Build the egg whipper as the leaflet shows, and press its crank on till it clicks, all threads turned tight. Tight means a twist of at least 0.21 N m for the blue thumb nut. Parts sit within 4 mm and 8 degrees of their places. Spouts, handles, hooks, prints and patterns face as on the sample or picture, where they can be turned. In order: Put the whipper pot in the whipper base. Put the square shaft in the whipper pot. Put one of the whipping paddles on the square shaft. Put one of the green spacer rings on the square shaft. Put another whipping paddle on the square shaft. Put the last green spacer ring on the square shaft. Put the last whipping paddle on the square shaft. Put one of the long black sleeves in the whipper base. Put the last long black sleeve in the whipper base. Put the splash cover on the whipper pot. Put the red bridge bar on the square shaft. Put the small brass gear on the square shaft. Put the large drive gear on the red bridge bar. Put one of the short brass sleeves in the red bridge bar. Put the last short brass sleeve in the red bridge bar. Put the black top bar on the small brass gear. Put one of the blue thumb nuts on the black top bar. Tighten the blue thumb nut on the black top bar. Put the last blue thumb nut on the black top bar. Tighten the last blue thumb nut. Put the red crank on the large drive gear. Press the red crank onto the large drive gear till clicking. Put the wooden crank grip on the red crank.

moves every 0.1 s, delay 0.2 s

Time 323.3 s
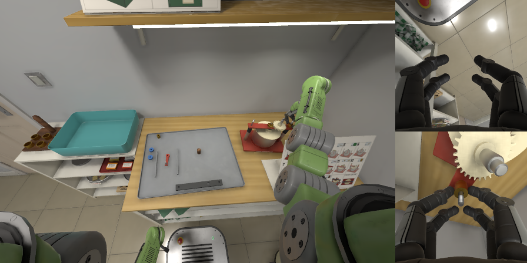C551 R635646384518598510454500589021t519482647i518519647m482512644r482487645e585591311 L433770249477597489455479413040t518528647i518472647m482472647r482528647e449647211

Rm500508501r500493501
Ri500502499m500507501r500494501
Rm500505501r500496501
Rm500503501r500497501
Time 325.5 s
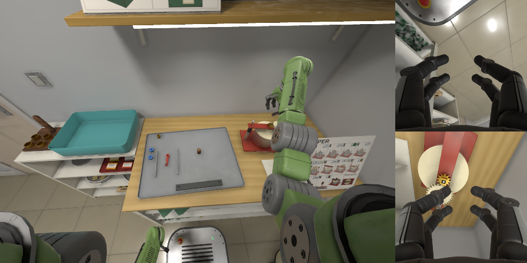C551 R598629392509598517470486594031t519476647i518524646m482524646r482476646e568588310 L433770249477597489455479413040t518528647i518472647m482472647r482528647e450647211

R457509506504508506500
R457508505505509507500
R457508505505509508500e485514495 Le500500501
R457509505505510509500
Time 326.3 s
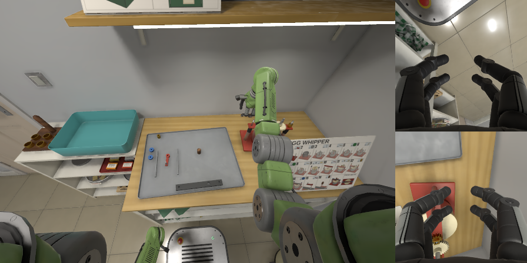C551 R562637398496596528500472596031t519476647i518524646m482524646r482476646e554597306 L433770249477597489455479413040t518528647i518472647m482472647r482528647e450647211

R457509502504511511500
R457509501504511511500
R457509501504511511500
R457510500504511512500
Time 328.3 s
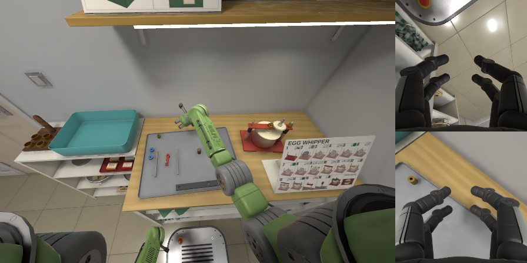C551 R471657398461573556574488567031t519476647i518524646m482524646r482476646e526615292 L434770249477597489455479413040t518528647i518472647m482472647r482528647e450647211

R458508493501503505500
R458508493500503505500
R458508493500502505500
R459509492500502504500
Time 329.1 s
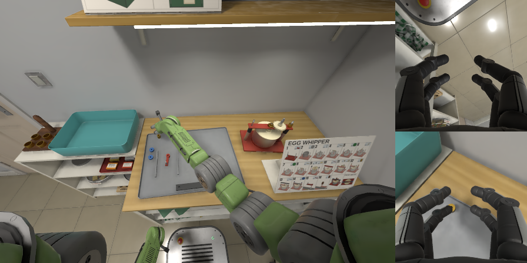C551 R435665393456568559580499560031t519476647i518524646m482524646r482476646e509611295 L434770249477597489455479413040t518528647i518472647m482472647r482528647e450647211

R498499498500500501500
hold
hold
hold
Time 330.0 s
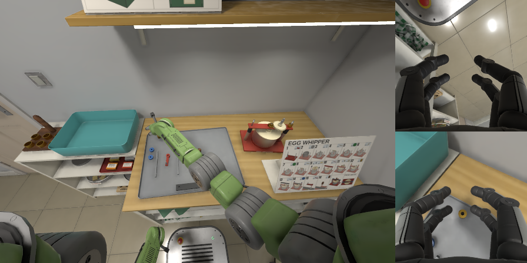C551 R432666392455566560580500560031t519476647i518524646m482524646r482476646e507610295 L434770249477597489455479413040t518528647i518472647m482472647r482528647e450647211

hold
R501504499
R501510499
R501516500
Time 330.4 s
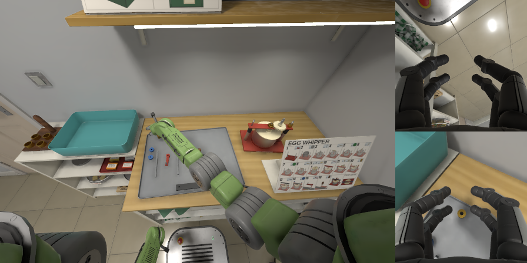C551 R432667392455566560580500560031t519476647i518524646m482524646r482476646e507611296 L434770249477597489455479413040t518528647i518472647m482472647r482528647e450647211

R501520500
R501525499
R501527498
R501521499500500500500
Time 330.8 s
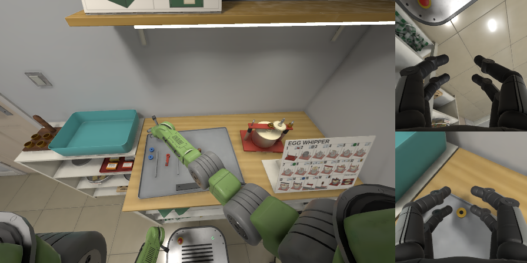C551 R432676393455567560580500560031t519476647i518524646m482524646r482476646e506611297 L434770249477597489455479413040t518528647i518472647m482472647r482528647e450647211

R501513499
R501505499
hold
hold
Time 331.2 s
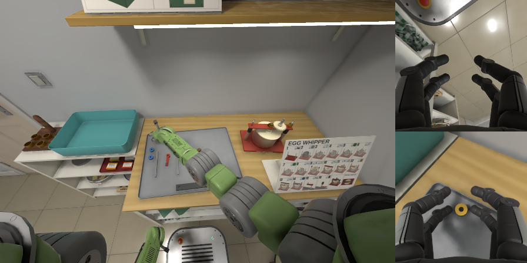C551 R432682393455567560580500560031t519476647i518524646m482524646r482476646e504610299 L434770249477597489455479413040t518528647i518472647m482472647r482528647e450647211

Rt500503500i500498500m500498500r500502500
Rt500505500i500492500m500492500r500508500
Ri500490500m500490500r500510500
Rt500505500i500495500m500496500r500505500
Rt500505500i500496500m500496500r500504500
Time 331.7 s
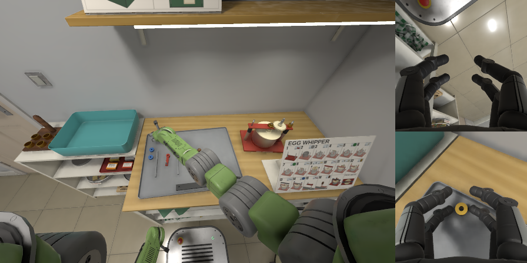C551 R432682393455567560580500560022t519481647i518518646m482518646r482482647e504611299 L434770249477597489455479413040t518528647i518472647m482472647r482528647e450647211

Rt500501500i500499500m500498500
Rt500502499i500494498m500492498r500508498
Rt500504498i500491497m500489496r500511496
Ri500492497
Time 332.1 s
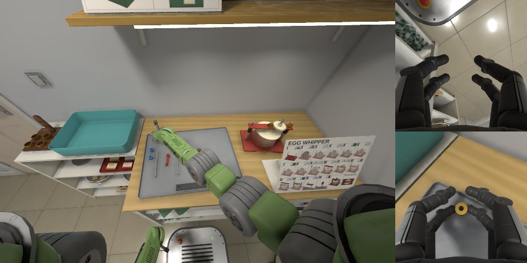C551 R432682393455567560580500560015t519484646i518514646m482517647r482483647e504611299 L434770249477597489455479413040t518528647i518472647m482472647r482528647e450647211

hold
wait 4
R501498499
R501493499
R501485499
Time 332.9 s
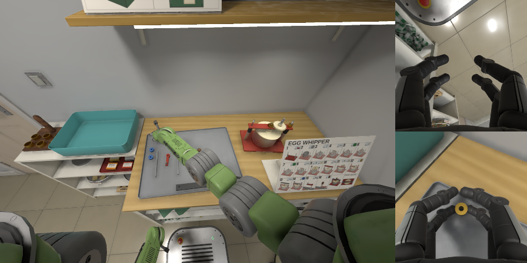C551 R432682393455567560580500560003t519488645i518507643m482516647r482484647e504610299 L434770249477597489455479413040t518528647i518472647m482472647r482528647e450647211

R501473499
R501469499
R501496499
R501526499
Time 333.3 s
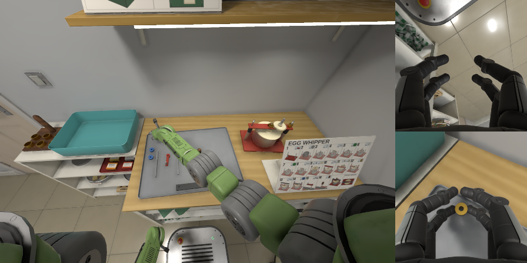C551 R432675393455567560580500560003t519488645i518507643m482516647r482484647e506611297 L434770249477597489455479413040t518528647i518472647m482472647r482528647e450647211

R501513499
R501480500
R501469499
R502477498
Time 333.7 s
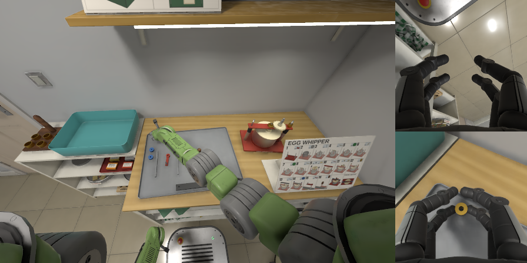C551 R432677393455567560580500560003t519488645i518507643m482516647r482484647e506611297 L434770249477597489455479413040t518528647i518472647m482472647r482528647e450647211

R502488498
hold
hold
hold
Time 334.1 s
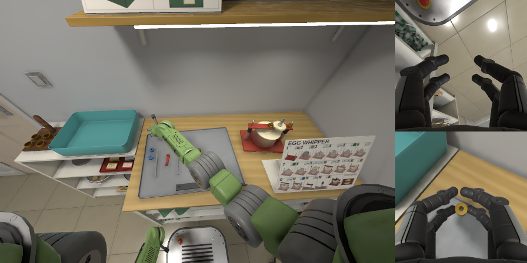C551 R432670393455567560580500560003t519488645i518507643m482516647r482484647e507610296 L434770249477597489455479413040t518528647i518472647m482472647r482528647e450647211

hold
hold
R511495498500501500500
R523492498
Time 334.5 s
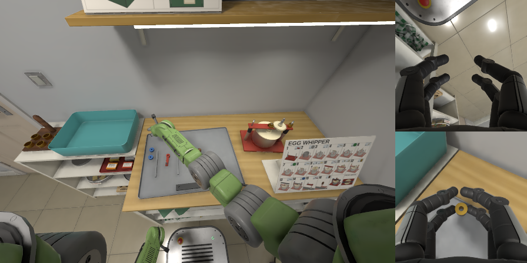C551 R432670393455567560580500560003t519488645i518507643m482516647r482484647e507610296 L434770249477597489455479413040t518528647i518472647m482472647r482528647e450647211

R539488498499502500500
R549484498499503500500e530515484
R555482498499504500500e530515483
R556482498499505499500
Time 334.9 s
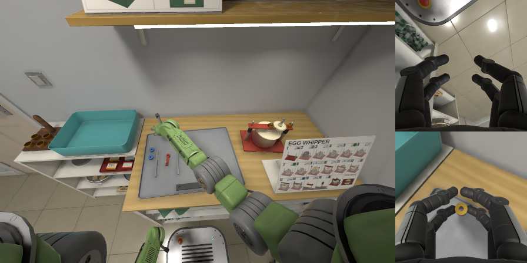C551 R443667392457567560581500558003t519488645i518507643m482516647r482484647e516615291 L434770249477597489455479413040t518528647i518472647m482472647r482528647e450647211

R556483499499506499500
R555483499499507499500
R555483499498508499500
R555482498498510499500
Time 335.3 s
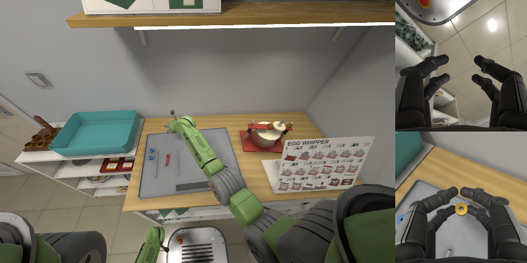C551 R465660392462568562585500552003t519488645i518507643m482516647r482484647e527620284 L434771249477597489455479413040t518528647i518472647m482472647r482528647e450647212

R555482498499511499500
R555483498499511499500
R555483498499512499500
R555483499499512499500
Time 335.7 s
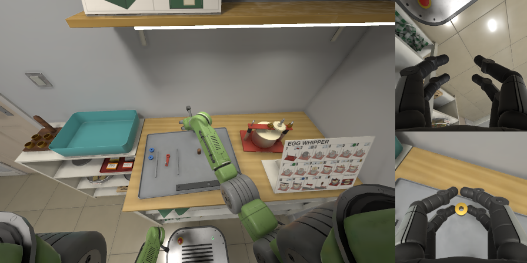C551 R488653391471570565592500540003t519488645i518507643m482516647r482484647e535620278 L434771249477597489455479413040t518528647i518472647m482472647r482528647e450647212

R555482499500513500500
R555482498501513500500
R555483497501512499500
R555483498501511499500
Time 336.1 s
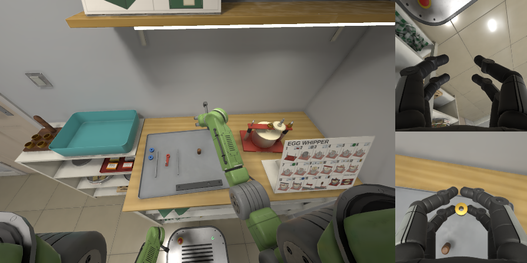C551 R511646391482570569597500524003t519488645i518507643m482516647r482484647e541619274 L434771249477597489455479413040t518528647i518472647m482472647r482528647e450647212

R555482498501510500500
R555482498501510500500
R555483498501509500500
R554483498502507500500
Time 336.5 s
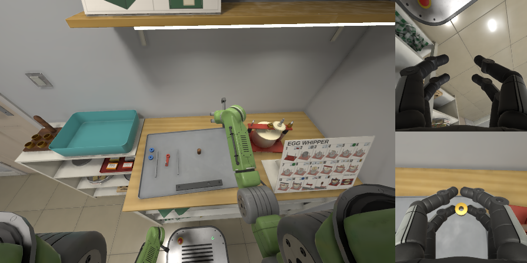C551 R534639391493569572600500510003t519488645i518507643m482516647r482484647e546618272 L434771249477597489455479413040t518528647i518472647m482472647r482528647e450647212

R554483498502506499500
R553483498501505499500
R550483498501504500500
R545485498501503500500
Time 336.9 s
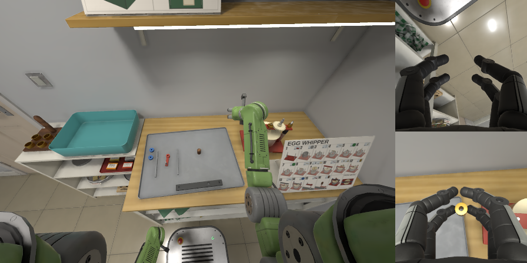C551 R557632391500568574600500500003t519488645i518507643m482516646r482484647e551616272 L433771249477597489455479413040t518528647i518472647m482472647r482528647e450647212

R534489498
R523492498500502500500
R511495499
hold
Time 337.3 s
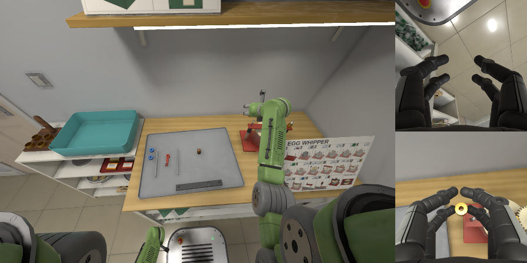C551 R574627390502567574600500497002t519488645i518507643m482516646r482484647e555614274 L433771249477597489455479413040t518528647i518472647m482472647r482528647e449647212

hold
hold
hold
hold
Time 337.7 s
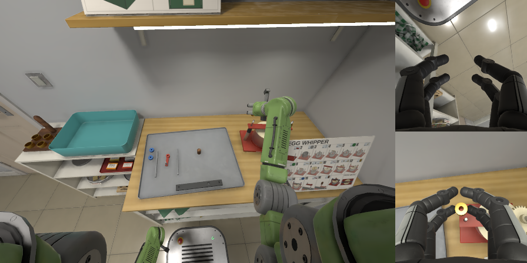C551 R575627390503567574600500495002t519488645i518507643m482516646r482484647e555613275 L433771249477597489455479413040t518528647i518472647m482472647r482528647e450647212

R499499498
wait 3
R502501494
R504503491
R502501494
R500499500
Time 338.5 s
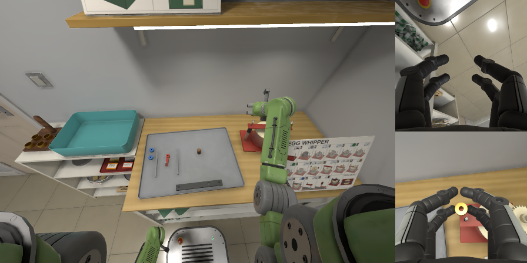C551 R576627389503567574600500495002t519488645i518507643m482516646r482484647e555614273 L433771249477597489455479413040t518528647i518472647m482472647r482528647e450647212

R501504497
R504511492
R504512492
R502508495
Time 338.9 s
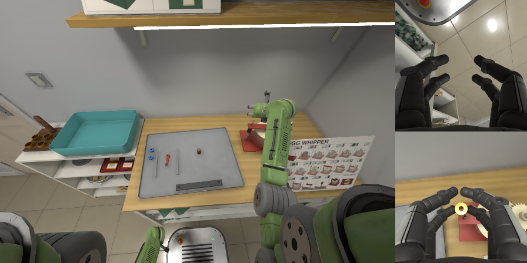C551 R577629388503567574600500495002t519488645i518507643m482516646r482484647e555615271 L433771249477597489455479413040t518528647i518472647m482472647r482528647e450647212

hold
R500501499
hold
hold
